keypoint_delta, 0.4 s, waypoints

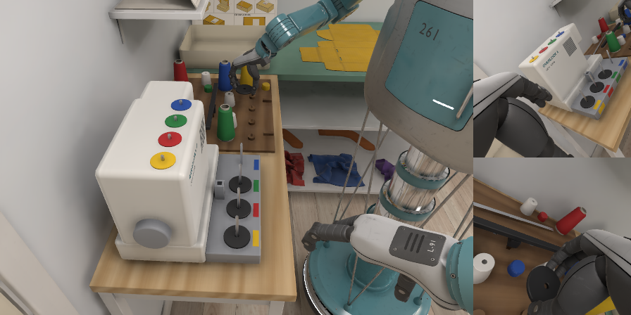R 22 517 914, 0 100 2, -83 -1 56, 49, tips 16 14 124, 21 78 125, 4 78 126. L 148 369 214, -8 96 26, 82 21 -53, 96, tips 15 12 123, 21 -106 124, 4 -106 125. Base. Camera 624, 0 66 75, 100 0 0

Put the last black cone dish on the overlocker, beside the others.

R482460404496499528504500467t502521496i500486498m500493499 B500500500
